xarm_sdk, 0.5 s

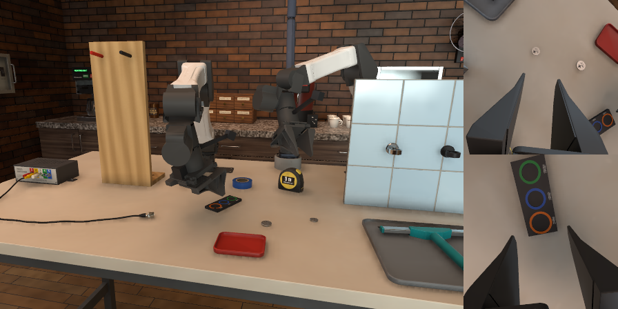R 422 -218 57, -23 17 -96, 55 83 2, 61. L 380 8 150, 60 16 -78, 38 -92 10, 37. Camera 1183 -95 333, -97 -10 -24, -10 99 0
right.set_servo_cartesian([422.2, -218.0, 56.6, 179.0, -16.7, 146.8])
right.set_gripper_position(692)
left.set_servo_cartesian([380.2, 8.1, 150.1, 172.7, -37.8, 26.7])
left.set_gripper_position(419)

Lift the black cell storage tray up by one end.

right.set_servo_cartesian([422.4, -218.1, 56.9, 179.0, -16.7, 146.9])
left.set_servo_cartesian([437.9, 25.2, 65.9, 174.3, -32.9, 32.3])
